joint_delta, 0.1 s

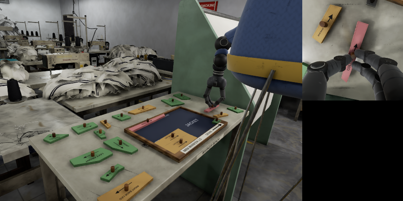R joints 77 84 -116 115 -54 -17 106, 439 -591 42, 0 0 -100, 98 17 0, 1, tips 0 -13 177, 15 13 179, -15 8 177. Torso joints 901. Base. Camera 47 505 427, 59 -73 -33, -76 -64 5

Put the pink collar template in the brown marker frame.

R510512514513476504506499t500503499i500495498m500500500 B500500500
